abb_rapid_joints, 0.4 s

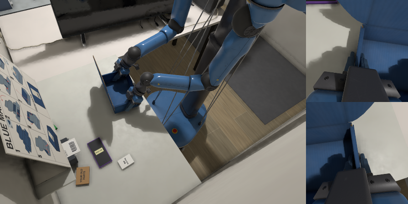R joints -19 -6 94 -16 -60 19, 496 -133 826, 53 -8 -84, 4 -99 12, 23. L joints -26 -4 92 -22 -63 31, 494 96 828, 54 11 -84, 3 -99 -11, 18. Torso joints 759. Base. Camera 686 654 1877, -28 -44 -85, -92 38 11
T_ROB_R: MoveAbsJ [-18.6,-5.9,94.4,-16.5,-60.2,18.6], vmax, fine, tool0;
T_ROB_R: g_MoveTo 22.5;
T_ROB_L: MoveAbsJ [-25.9,-3.8,92.4,-21.8,-63.0,31.5], vmax, fine, tool0;
T_ROB_L: g_MoveTo 17.7;
Set_torso [758.9];
Set_base [0.0,0.0,0.0];

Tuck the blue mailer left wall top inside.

T_ROB_R: MoveAbsJ [-18.4,-6.2,93.7,-16.7,-58.7,18.8], vmax, fine, tool0;
T_ROB_R: g_MoveTo 22.2;
T_ROB_L: MoveAbsJ [-26.2,-3.2,90.0,-23.0,-62.6,32.3], vmax, fine, tool0;
T_ROB_L: g_MoveTo 32.7;
Set_torso [757.4];
Set_base [0.2,0.0,0.0];
